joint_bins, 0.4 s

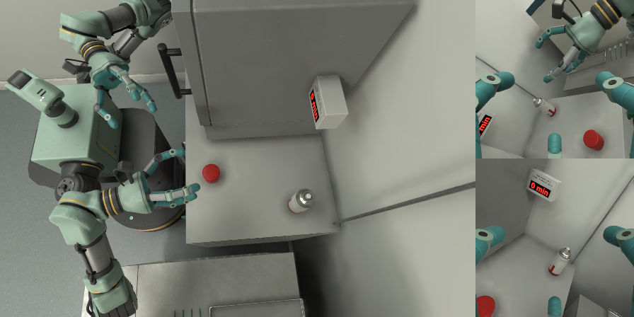R joints 103 63 -32 132 -138 108 -68, 426 -269 344, 95 28 -16, 27 -96 -11, 118, tips 0 -67 146, 58 33 147, -58 33 147. L joints 123 17 -46 122 -131 92 -62, 307 -101 394, 52 -82 -21, -85 -49 -20, 100, tips 0 58 147, 50 -29 147, -50 -29 147. Torso joints 197. Camera 520 -436 915, 4 35 -94, 100 -8 2

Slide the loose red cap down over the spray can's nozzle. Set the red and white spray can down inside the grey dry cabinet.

121 121 94 131 83 138 143 188 128 128 127 125 127 128 132 127 128 125 116 84 153 40 163 217 179 128 128 128 128 128 128 128 128 128 129
